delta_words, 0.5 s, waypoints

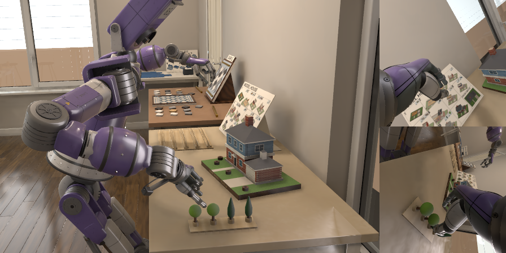R 20 502 1021, 64 77 7, -10 0 99, 38, tips 15 10 124, 15 83 125, 6 44 75, -10 40 66. L 82 274 1785, 41 91 -10, -88 42 22, 12, tips 14 -33 124, 23 -61 125, 6 -61 125, -10 -40 66. Base. Camera 592, -1 27 96, 100 2 0

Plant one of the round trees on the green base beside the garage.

R right 33 down 38 away 4 open 1t500499500i500500500m500500500r500500500 L right 1 open 1t500500500i500499500m500501500r500500500 B500500500
